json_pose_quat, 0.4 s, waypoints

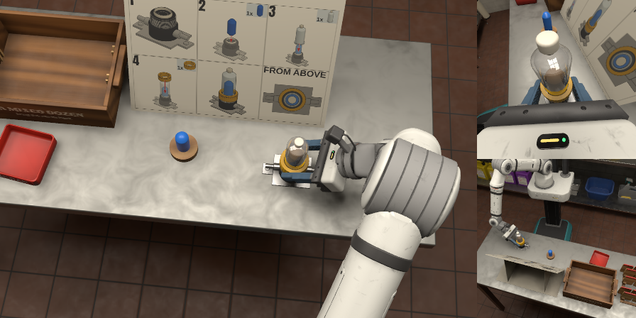R 593 -48 55, 21 76 -61, 96 -27 0, 58. Camera 139 58 1192, 37 0 -93, 2 -100 0
{"arm": {"position": [0.593, -0.048, 0.055], "rotation": [0.265, -0.717, -0.541, -0.350], "gripper": 0.058}}

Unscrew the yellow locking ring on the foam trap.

{"arm": {"position": [0.593, -0.049, 0.056], "rotation": [0.209, -0.789, -0.429, -0.388], "gripper": 0.068}}
